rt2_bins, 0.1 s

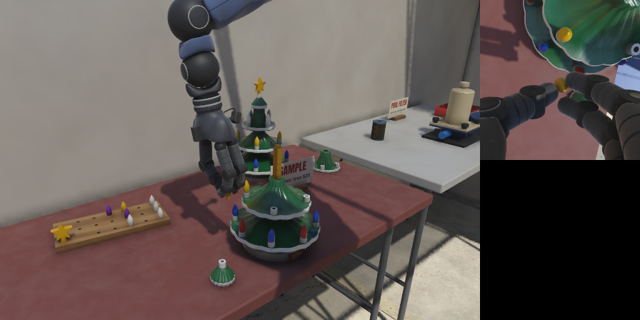R 595 -462 908, -18 0 -98, -85 50 15, 2, tips 0 -13 176, 15 15 178, -15 8 175. Base. Camera 337 239 1268, 28 -89 -37, -95 -30 0

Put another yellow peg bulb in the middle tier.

0 109 130 133 128 128 128 255 128 128 128 128 128 128 128 128 128 128 128 128
